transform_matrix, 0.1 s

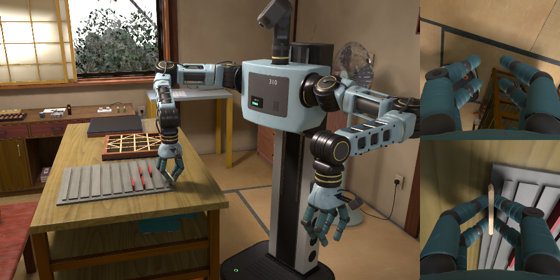R 450 -151 33, 1 0 -100, 97 -26 1, 0, tips 19 -6 131, 19 9 131, -19 9 131, -19 -7 131. L 425 483 88, 0 5 -100, 99 -14 0, 24, tips 19 20 131, 19 -20 131, -19 -20 130, -19 21 131. Base. Camera 1133 915 587, -60 -74 -31, -77 63 0
right matrix: 0.256 0.967 0.008 0.450 0.967 -0.256 0.002 -0.151 0.004 0.007 -1.000 0.033; gripper: 0.000; thumb: 0.019 -0.006 0.131; index: 0.019 0.009 0.131; middle: -0.019 0.009 0.131; ring: -0.019 -0.007 0.131
left matrix: 0.145 0.989 0.004 0.425 0.988 -0.145 0.049 0.483 0.049 -0.004 -0.999 0.088; gripper: 0.024; thumb: 0.019 0.020 0.131; index: 0.019 -0.020 0.131; middle: -0.019 -0.020 0.130; ring: -0.019 0.021 0.131
base: 0.000 0.000 0.000

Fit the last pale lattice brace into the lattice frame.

right matrix: 0.248 0.969 0.006 0.449 0.969 -0.248 0.001 -0.159 0.002 0.006 -1.000 0.060; thumb: 0.019 0.024 0.109; index: 0.019 -0.034 0.094; middle: -0.019 -0.032 0.095; ring: -0.019 0.034 0.095
left matrix: 0.145 0.989 0.004 0.424 0.988 -0.145 0.050 0.483 0.050 -0.003 -0.999 0.088; thumb: 0.019 0.021 0.131; index: 0.019 -0.021 0.131
base: 0.000 0.000 0.001
